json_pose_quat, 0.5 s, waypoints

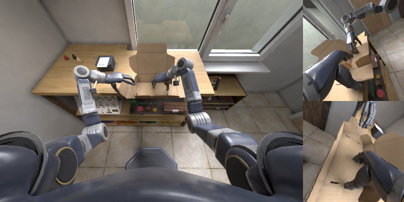R 560 -65 817, 2 -1 -100, 24 97 0, 83, tips 15 -2 124, 21 96 126, 4 96 125, -12 97 121, -28 96 107. L 517 167 873, 12 -35 -93, -29 88 -37, 96, tips 18 8 123, 21 -105 124, 4 -107 125, -13 -107 121, -28 -104 102. Base. Head 0 58. Camera 101 0 1377, 53 0 -85, 0 -100 0
{"right": {"position": [0.560, -0.065, 0.817], "rotation": [0.010, 0.121, 0.993, -0.003], "gripper": 0.083, "thumb": [0.015, -0.002, 0.124], "index": [0.021, 0.096, 0.126], "middle": [0.004, 0.096, 0.125], "ring": [-0.012, 0.097, 0.121], "little": [-0.028, 0.096, 0.107]}, "left": {"position": [0.517, 0.167, 0.873], "rotation": [0.032, -0.153, 0.970, -0.184], "gripper": 0.096, "thumb": [0.018, 0.008, 0.123], "index": [0.021, -0.105, 0.124], "middle": [0.004, -0.107, 0.125], "ring": [-0.013, -0.107, 0.121], "little": [-0.028, -0.104, 0.102]}, "base": [0.000, 0.000, 0.000], "head": [0.001, 1.012]}

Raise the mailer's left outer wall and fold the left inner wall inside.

{"right": {"position": [0.556, -0.065, 0.805], "rotation": [-0.002, 0.115, 0.993, -0.021], "gripper": 0.086, "middle": [0.006, 0.101, 0.127], "little": [-0.028, 0.097, 0.106]}, "left": {"position": [0.515, 0.197, 0.874], "rotation": [0.054, -0.164, 0.940, -0.293], "gripper": 0.089, "thumb": [0.015, 0.004, 0.125], "index": [0.021, -0.100, 0.125], "middle": [0.004, -0.101, 0.125], "ring": [-0.013, -0.100, 0.121], "little": [-0.028, -0.101, 0.104]}, "head": [-0.002, 1.010]}
